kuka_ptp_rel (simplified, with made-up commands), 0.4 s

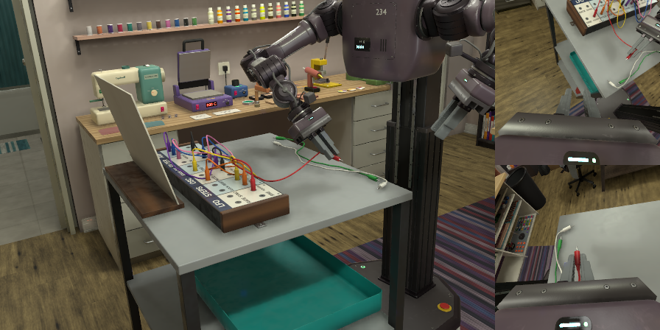R joints 61 23 -72 91 -66 4 -115, 423 104 79, -20 65 -73, 97 0 -26, 10. L joints 58 96 -52 101 -71 29 -120, 447 427 208, 32 -45 -83, -70 -71 12, 22. Torso joints 784. Base. Camera 1323 942 491, -56 -76 -33, -79 61 -6

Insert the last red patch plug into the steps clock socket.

R: PTP_REL {A1 4.67, A2 1.35, A3 4.83, A4 5.06, A5 -6.34, A6 -8.57, A7 50.91}
R: GRIP(0.3)
L: PTP_REL {A1 0.04, A2 -0.06, A3 0.09, A4 -0.08, A5 -0.16, A6 0.00, A7 -0.04}
